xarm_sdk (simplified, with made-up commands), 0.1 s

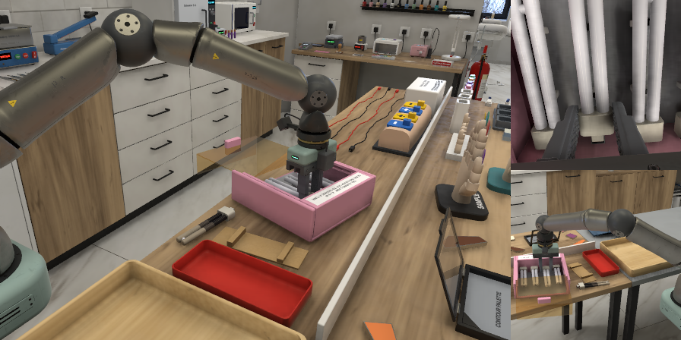R 534 -413 866, 0 -3 -100, 96 -26 0, 32. Camera -198 -680 1283, 79 44 -42, 50 -87 3
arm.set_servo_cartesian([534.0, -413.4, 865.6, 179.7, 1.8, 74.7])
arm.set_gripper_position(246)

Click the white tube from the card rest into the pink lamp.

arm.set_servo_cartesian([533.0, -414.1, 859.6, 179.8, 0.0, 74.7])
arm.set_gripper_position(0)
